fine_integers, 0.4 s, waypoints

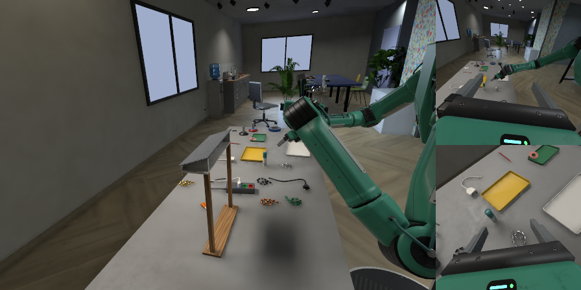R 686 -226 950, 67 -23 -71, -31 -95 1, 96. L 458 236 1270, 25 -96 -10, -97 -24 -7, 110. Base. Camera 230 1026 1433, 57 -74 -35, -80 -60 -5
68561,-22560,95037,27581,-4365,11344,9598,45766,23642,126988,14477,-12109,13810,11000,0,0,0

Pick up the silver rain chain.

70093,-23138,88421,27618,-4315,11338,6072,45780,23656,126979,14475,-12118,13815,11000,-1,-1,0
